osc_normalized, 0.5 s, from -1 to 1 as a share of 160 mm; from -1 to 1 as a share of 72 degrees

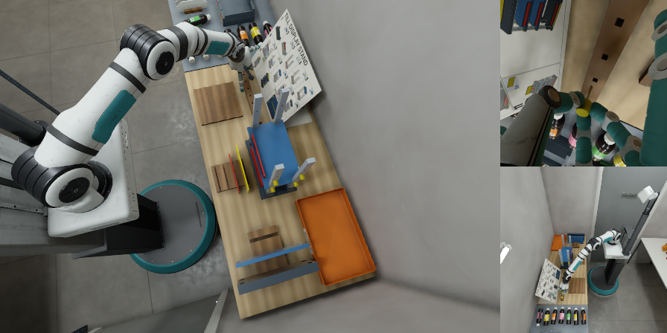R 641 523 83, 26 33 -91, -79 61 0, 10, tips 0 -12 145, 104 -34 137, 8 11 146, -7 11 146, -104 -34 137. Base. Camera 433 -253 1026, 11 29 -95, 96 -26 3

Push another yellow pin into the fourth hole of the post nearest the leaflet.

[0.000, -0.008, 0.016, 0.000, 0.000, 0.000, 0.92, 0.000, -0.002, 0.010, -0.062, 0.018, 0.035, 0.000, 0.000, 0.000, 0.000, 0.000, 0.000, 0.062, 0.018, 0.035, 0.000, 0.000, 0.000]
